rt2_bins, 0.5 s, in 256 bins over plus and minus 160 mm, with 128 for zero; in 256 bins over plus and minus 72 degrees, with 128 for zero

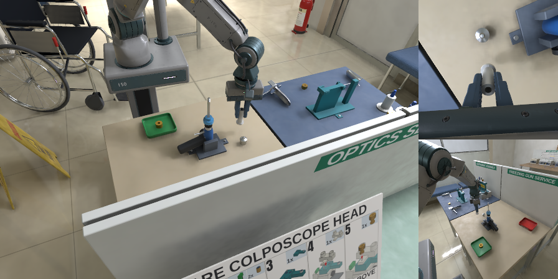R 533 317 86, -1 0 -100, -19 -98 0, 17. Base. Camera 1160 16 676, -66 20 -72, 28 96 1

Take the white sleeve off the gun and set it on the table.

0 128 129 98 128 128 128 154 128 128 128
